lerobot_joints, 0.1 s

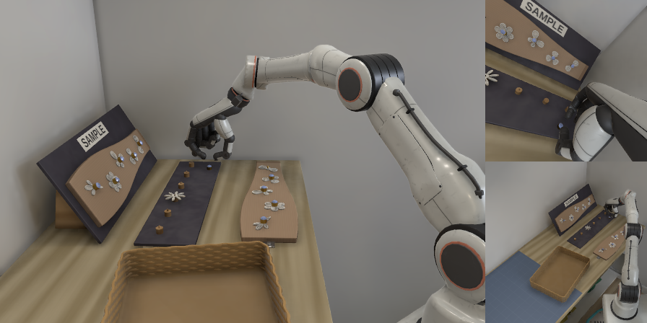R joints 96 45 56 13 63 -70, 85 -782 38, 1 0 -100, 57 -82 0, 9, tips 24 45 155, 25 89 157, 9 62 106, -14 57 94, -30 55 85. Torso joints 321. Base. Camera 699 259 482, -54 -77 -35, -82 58 -1
{"j1.pos": 95.9, "j2.pos": 44.6, "j3.pos": 55.9, "j4.pos": 12.7, "j5.pos": 62.9, "j6.pos": -70.2, "grip.pos": 7, "thumb_x.pos": 24.2, "thumb_y.pos": 45.1, "thumb_z.pos": 154.7, "index_x.pos": 25.1, "index_y.pos": 88.7, "index_z.pos": 157.0, "middle_x.pos": 9.1, "middle_y.pos": 62.0, "middle_z.pos": 105.7, "ring_x.pos": -14.0, "ring_y.pos": 57.0, "ring_z.pos": 93.6, "little_x.pos": -30.2, "little_y.pos": 55.4, "little_z.pos": 84.5, "t1.pos": 321.1, "forward.pos": 0.0, "left.pos": 0.0, "turn_left.pos": 0.0}

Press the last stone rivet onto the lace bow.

{"j1.pos": 95.8, "j2.pos": 44.6, "j3.pos": 56.8, "j4.pos": 14.0, "j5.pos": 61.1, "j6.pos": -70.4, "grip.pos": 6, "thumb_x.pos": 24.3, "thumb_y.pos": 45.2, "thumb_z.pos": 154.7, "index_x.pos": 25.1, "index_y.pos": 88.5, "index_z.pos": 156.9, "middle_x.pos": 9.2, "middle_y.pos": 61.3, "middle_z.pos": 105.4, "ring_x.pos": -14.1, "ring_y.pos": 57.0, "ring_z.pos": 93.4, "little_x.pos": -29.9, "little_y.pos": 55.4, "little_z.pos": 84.7, "t1.pos": 321.2, "forward.pos": 0.0, "left.pos": 0.0, "turn_left.pos": 0.0}
